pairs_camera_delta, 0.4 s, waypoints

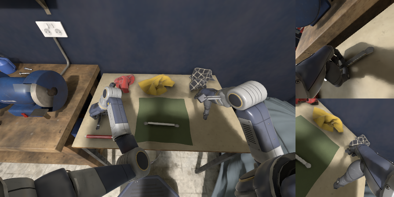R 254 39 563, 0 64 77, -5 -76 64, 96, tips 15 -12 123, 21 106 124, 4 106 125, -13 107 122, -28 104 102. L -275 101 705, 0 64 77, 100 1 -1, 3, tips 18 -33 106, 18 -58 108, 6 -45 63, -10 -42 57, -22 -42 51. Base. Head -3 50. Camera 1401, 0 -64 -77

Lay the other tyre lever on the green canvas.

R: position x=+0 y=+0 z=+0 | L: position x=+0 y=-9 z=-12 rotation rx=+0.0 ry=+0.0 rz=-0.1 grip=-3 thumb thumb_x=+0 thumb_y=-7 thumb_z=-3 index index_x=+2 index_y=+7 index_z=-4 middle middle_x=+0 middle_y=+0 middle_z=+0 ring ring_x=-1 ring_y=-1 ring_z=-1 little little_x=+0 little_y=+0 little_z=+0 | base forward=+0 left=+0 turn_left=+0.0
